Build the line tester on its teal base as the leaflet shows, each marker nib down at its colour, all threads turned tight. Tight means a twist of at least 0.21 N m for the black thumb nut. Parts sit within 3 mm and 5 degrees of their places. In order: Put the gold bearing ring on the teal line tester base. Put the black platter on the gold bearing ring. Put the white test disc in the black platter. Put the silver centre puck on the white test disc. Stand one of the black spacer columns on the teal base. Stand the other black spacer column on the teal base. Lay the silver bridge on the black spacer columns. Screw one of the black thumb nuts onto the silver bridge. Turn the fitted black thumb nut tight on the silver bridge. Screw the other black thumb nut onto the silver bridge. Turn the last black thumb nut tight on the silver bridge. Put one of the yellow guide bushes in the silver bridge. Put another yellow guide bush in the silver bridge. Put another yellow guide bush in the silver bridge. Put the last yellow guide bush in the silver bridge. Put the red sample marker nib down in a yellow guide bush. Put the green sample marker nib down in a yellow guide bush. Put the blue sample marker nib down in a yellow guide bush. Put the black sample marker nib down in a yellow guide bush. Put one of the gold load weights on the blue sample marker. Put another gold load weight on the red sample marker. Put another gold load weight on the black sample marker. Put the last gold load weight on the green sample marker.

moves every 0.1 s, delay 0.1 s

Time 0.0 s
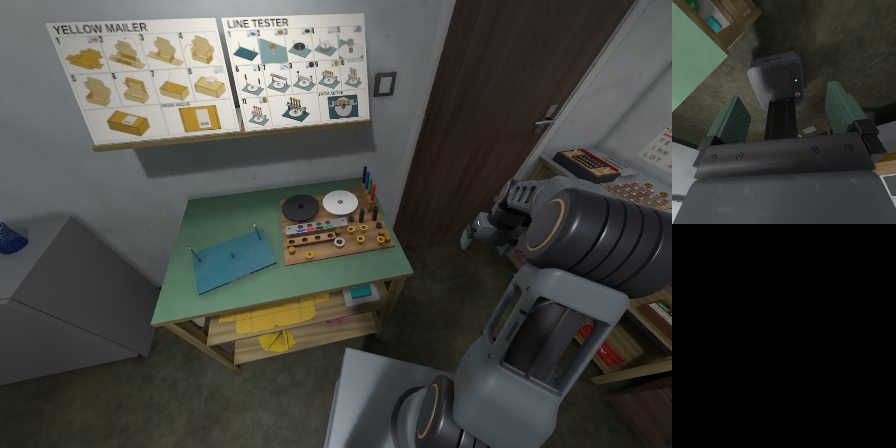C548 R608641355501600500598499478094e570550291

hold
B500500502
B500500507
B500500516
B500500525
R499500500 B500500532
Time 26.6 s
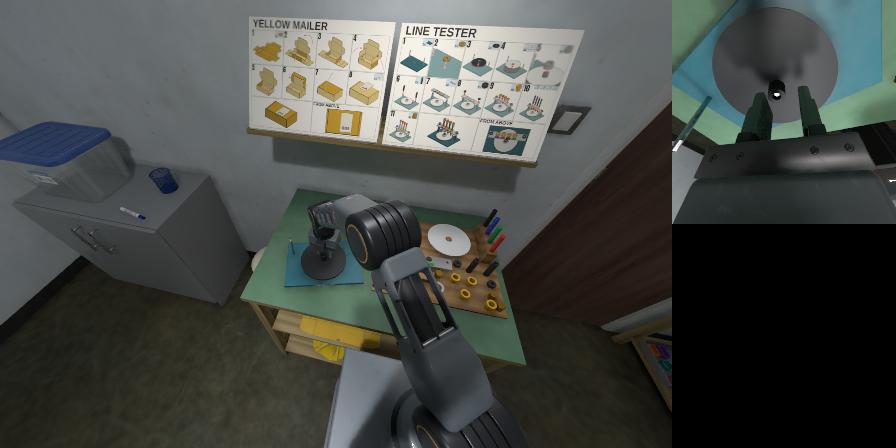C548 R493673374505600501594496467034e519574312

R551496496502493484540
R553499498502493483537
R554500499501493482500
R554500501501492482500
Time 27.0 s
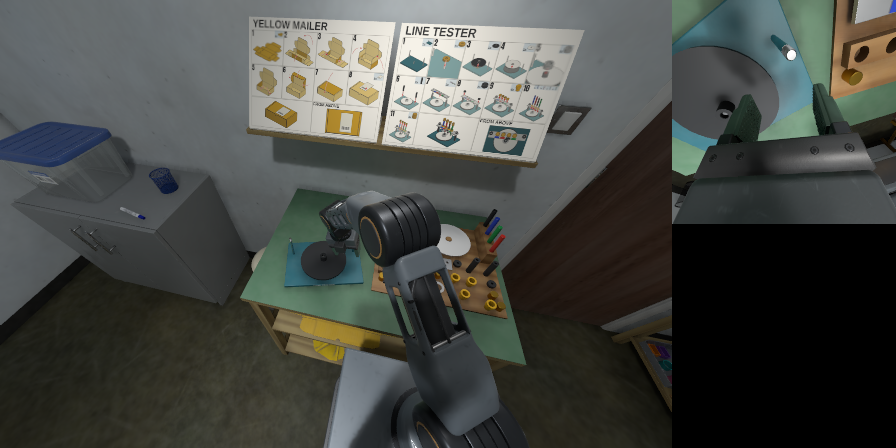C548 R513671373526596506594476476069e523568310

R554499503501492482500
R554499505500493482500
R553499507500493481500
R552499508500493481500
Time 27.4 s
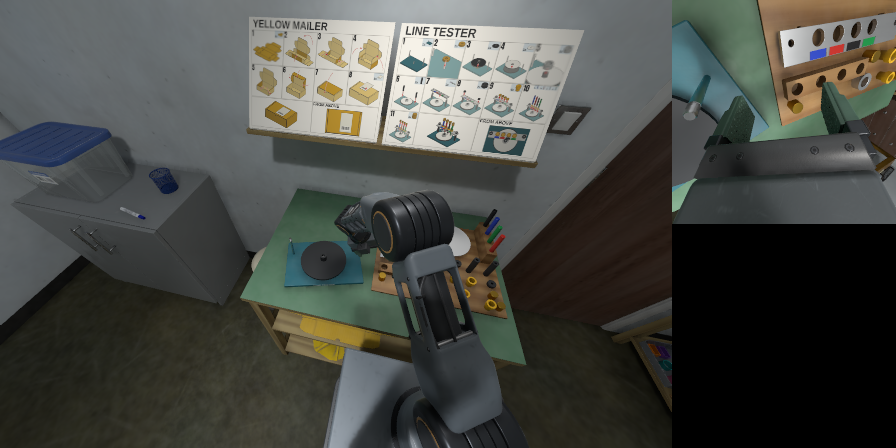C548 R536671374549587510587453486084e528567312

R551499510499494482500
R551499512498494482500
R550499515498494481500
R550498517498494481500
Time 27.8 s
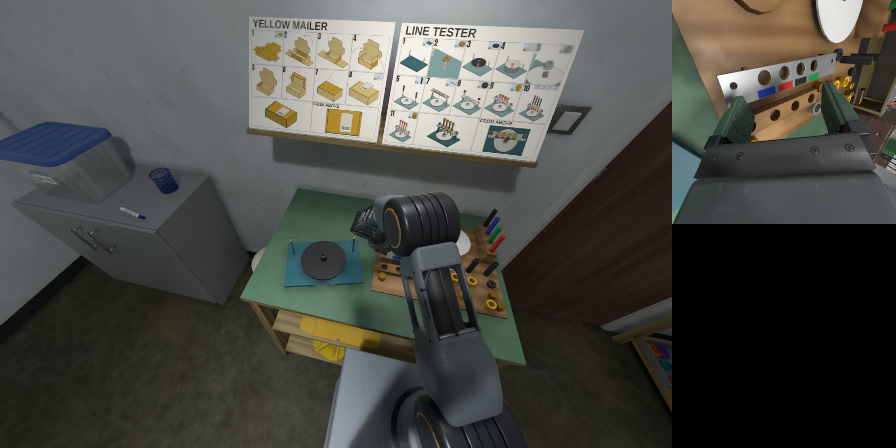C548 R557670379569571514573431495084e533571315

R549498519498495481500
R549498520498495481500
R548498522498496481500
R546499523497496482500
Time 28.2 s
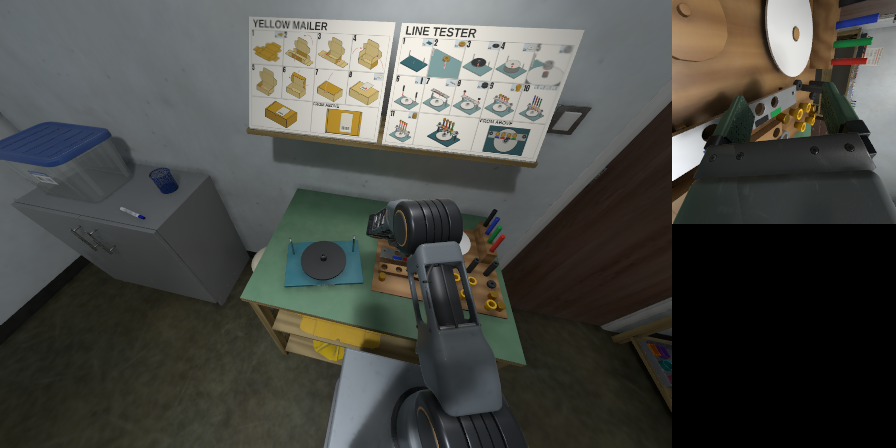C548 R578669386584551518552415502084e540579321

R540504521497497484500
R531509517498497488500
R518512510499498493500
R507511504
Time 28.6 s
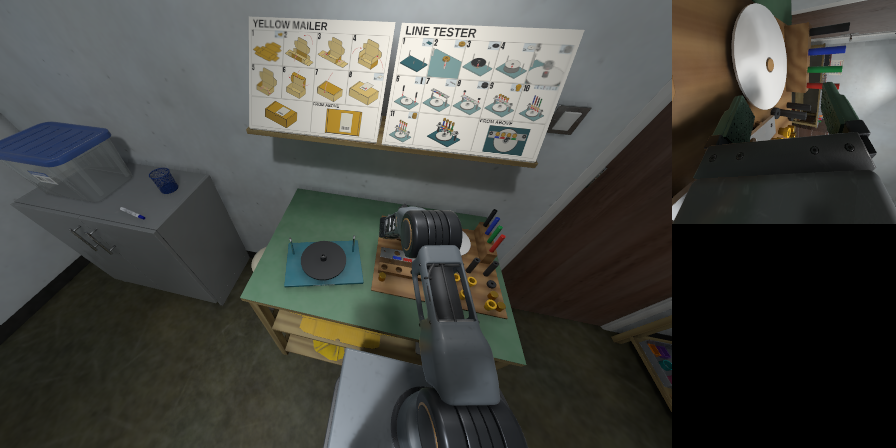C548 R593671394592534519534406506084e546591326

R501507501500500499500
R500502501500500499500
hold
hold
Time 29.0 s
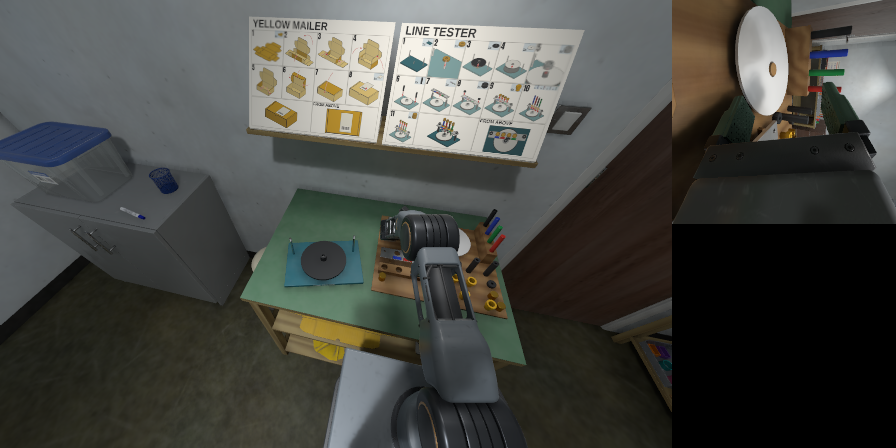C548 R594673395593532519532405507084e547595327

hold
R501503500
R502506500
R504509500
R506509501
